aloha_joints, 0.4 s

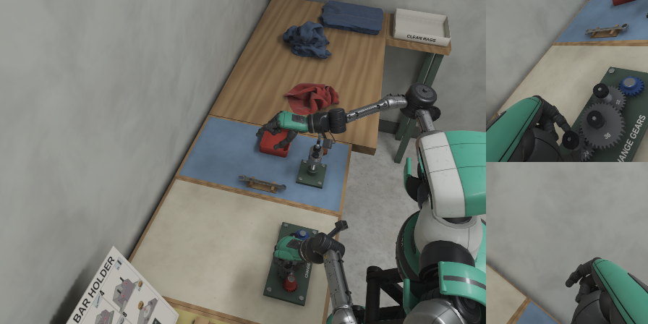R joints 140 80 -123 128 38 -41 67, 564 -241 231, 61 10 -79, 78 13 61, 39, tips 15 9 124, 16 84 126, 6 43 74, -10 40 66, -22 40 60. L joints 125 55 -116 136 65 -56 64, 417 80 71, -1 -1 -100, -90 44 0, 17, tips 15 -25 124, 15 -70 125, 6 -43 74, -10 -40 64, -22 -39 59. Torso joints 225. Base. Camera 404 799 1142, 16 -70 -70, -96 -26 4
[2.185, 0.958, -2.020, 2.367, 1.137, -0.978, 1.115, 0.17, 0.015, -0.025, 0.124, 0.015, -0.070, 0.125, 0.006, -0.043, 0.074, -0.010, -0.040, 0.064, -0.022, -0.039, 0.059, 2.445, 1.395, -2.138, 2.231, 0.661, -0.710, 1.165, 0.41, 0.015, 0.009, 0.124, 0.016, 0.084, 0.126, 0.006, 0.043, 0.074, -0.010, 0.040, 0.066, -0.022, 0.040, 0.060, 0.225, 0.000, 0.000, 0.000]

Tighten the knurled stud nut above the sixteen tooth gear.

[2.149, 0.614, -1.932, 2.280, 1.199, -1.561, 2.080, 0.18, 0.015, -0.024, 0.124, 0.014, -0.069, 0.125, 0.006, -0.043, 0.074, -0.010, -0.040, 0.066, -0.021, -0.039, 0.059, 2.447, 1.395, -2.137, 2.231, 0.664, -0.711, 1.163, 0.41, 0.015, 0.009, 0.124, 0.016, 0.084, 0.126, 0.006, 0.044, 0.073, -0.010, 0.040, 0.066, -0.021, 0.040, 0.060, 0.225, 0.000, 0.000, 0.000]
